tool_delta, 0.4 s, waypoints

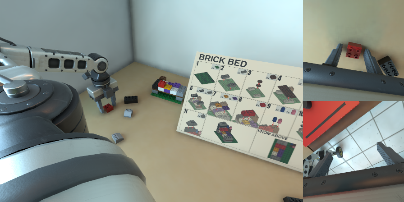R 583 284 -320, 0 100 0, 58 0 -81, 110. L -195 448 489, 0 100 0, 68 0 73, 53. Base. Head 54 40. Camera 467, 0 65 76, 100 0 0

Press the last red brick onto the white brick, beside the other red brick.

R500500500 L500500500500500499447 B500500500
